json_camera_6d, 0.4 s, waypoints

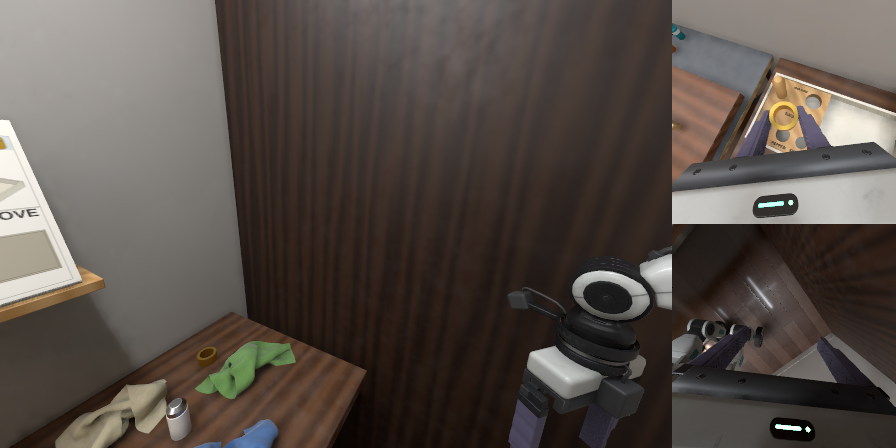R 313 322 343, 0 97 25, 97 -7 24, 128. L -761 451 -189, -57 80 19, -2 -25 97, 49. Base. Head -14 14. Camera 1355, 0 -97 -25
{"right": {"position": [0.313, 0.322, 0.343], "rotation": [-0.248, -0.244, 0.938, 0.969, -0.065, 0.239], "gripper": 0.128}, "left": {"position": [-0.761, 0.451, -0.189], "rotation": [-0.822, -0.547, -0.158, -0.021, -0.249, 0.968], "gripper": 0.049}, "base": [0.000, 0.000, 0.000], "head": [-0.250, 0.251]}

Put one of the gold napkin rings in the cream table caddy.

{"right": {"position": [0.313, 0.322, 0.343], "rotation": [-0.248, -0.243, 0.938, 0.969, -0.065, 0.239], "gripper": 0.128}, "left": {"position": [-0.757, 0.455, -0.203], "rotation": [-0.822, -0.547, -0.158, -0.021, -0.248, 0.968], "gripper": 0.030}, "base": [0.015, 0.000, 0.000], "head": [-0.250, 0.252]}
